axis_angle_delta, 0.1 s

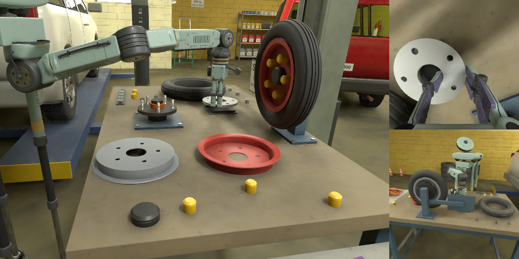R 835 263 56, 0 -1 -100, -14 -99 1, 49. Base. Camera 885 -872 357, -12 93 -35, 99 14 3

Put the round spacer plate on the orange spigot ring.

position: -1.5 -1.3 4.5; rotation: 0.24 -0.03 -0.97 2.1; gripper: 3.7
base: 0.0 0.0 0.0
